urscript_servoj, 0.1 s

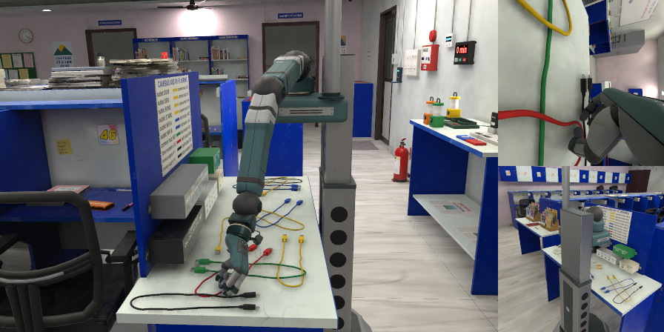R joints -76 96 54 -21 -53, 247 683 2, 56 27 -78, -44 90 0, 7, tips 17 32 106, 18 63 108, 6 43 75. Torso joints 849. Base. Camera 64 1573 546, 11 -96 -24, -99 -11 -3
servoj([-1.3293, 1.6723, 0.9393, -0.3685, -0.9268])
rq_move(238)
set_thumb([0.017, 0.032, 0.106])
set_index([0.018, 0.063, 0.108])
set_middle([0.006, 0.043, 0.075])
set_torso([0.849])
set_base([0.000, 0.000, 0.0000])

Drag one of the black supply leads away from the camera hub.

servoj([-1.3292, 1.6863, 0.9200, -0.3629, -0.9269])
rq_move(237)
set_thumb([0.017, 0.031, 0.106])
set_index([0.017, 0.063, 0.108])
set_base([0.000, 0.000, -0.0001])
